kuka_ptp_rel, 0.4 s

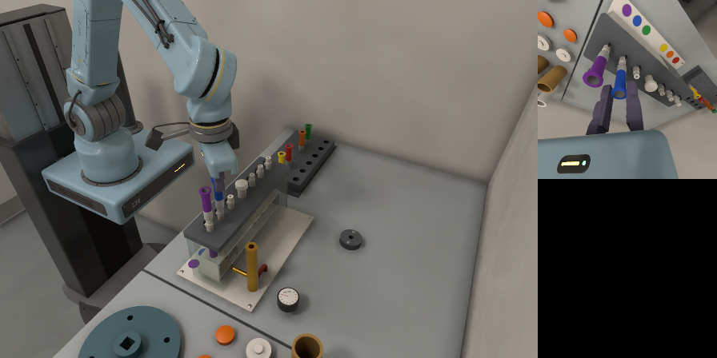R joints 2 21 -16 99 -14 72 -90, 522 -120 1055, 0 0 -100, -76 65 0, 20. Torso joints 492. Camera 857 -538 1464, -38 69 -62, 88 48 0

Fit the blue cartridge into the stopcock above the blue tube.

PTP_REL {A1 -0.01, A2 -0.03, A3 0.01, A4 0.06, A5 0.10, A6 -0.21, A7 0.08}
GRIP(34.7)
